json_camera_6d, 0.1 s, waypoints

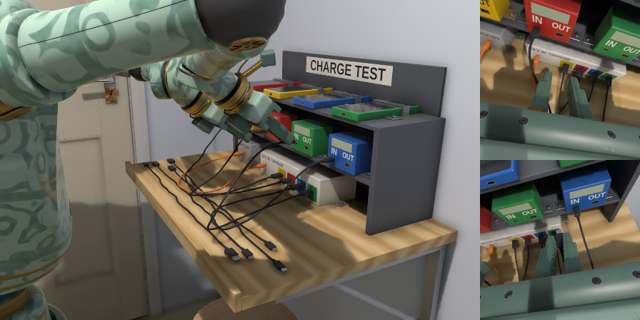R 83 -45 818, 69 51 52, 45 26 -86, 11. L 4 -56 964, 66 49 57, 51 25 -82, 24. Base. Camera 372, -1 -95 -30
{"right": {"position": [0.083, -0.045, 0.818], "rotation": [0.571, -0.820, 0.046, 0.446, 0.263, -0.856], "gripper": 0.011}, "left": {"position": [0.004, -0.056, 0.964], "rotation": [0.543, -0.835, 0.084, 0.513, 0.252, -0.820], "gripper": 0.024}, "base": [0.000, 0.000, 0.000]}

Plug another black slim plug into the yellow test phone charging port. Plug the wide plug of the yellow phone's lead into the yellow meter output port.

{"right": {"position": [0.062, -0.058, 0.877], "rotation": [0.570, -0.820, 0.046, 0.448, 0.264, -0.854], "gripper": 0.000}, "left": {"position": [-0.049, -0.103, 1.008], "rotation": [0.538, -0.838, 0.092, 0.533, 0.254, -0.807], "gripper": 0.027}, "base": [0.000, 0.000, 0.000]}
